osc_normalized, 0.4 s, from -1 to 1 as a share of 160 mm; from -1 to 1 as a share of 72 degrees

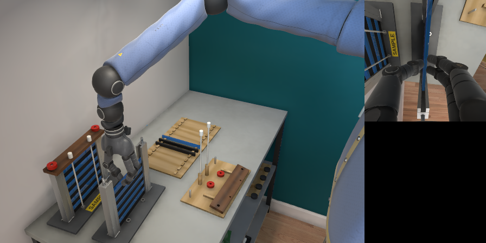R 796 8 189, -3 -1 -100, -100 -10 3, 3, tips 0 -13 176, 15 12 177, -15 12 177. Base. Camera 217 637 907, 41 -75 -52, -88 -47 -2

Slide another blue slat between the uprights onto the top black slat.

[0.000, 0.000, 0.000, 0.000, 0.000, 0.000, 0.89, 0.000, -0.104, 0.041, 0.000, 0.082, 0.025, 0.000, 0.082, 0.025, 0.000, 0.000, 0.000]
